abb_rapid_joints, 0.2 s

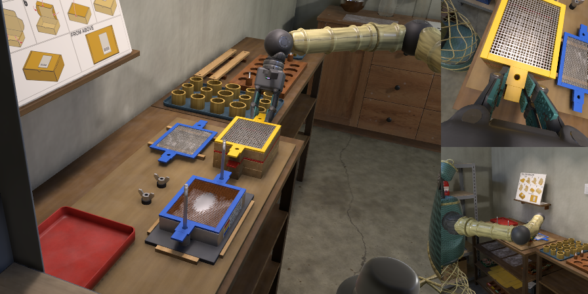R joints 93 69 86 109 -65 -70 -55, 677 -294 89, -1 50 -86, 100 2 -1, 31. Torso joints 549. Base. Camera 357 951 675, 30 -83 -48, -93 -37 6
MoveAbsJ [92.6,68.9,86.0,109.4,-65.0,-70.0,-55.1], vmax, fine, tool0;
g_MoveTo 31.5;
Set_torso [548.7];
Set_base [0.0,0.0,0.0];

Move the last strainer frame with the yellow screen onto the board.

MoveAbsJ [92.7,68.9,86.0,109.5,-65.0,-69.9,-55.0], vmax, fine, tool0;
g_MoveTo 49.6;
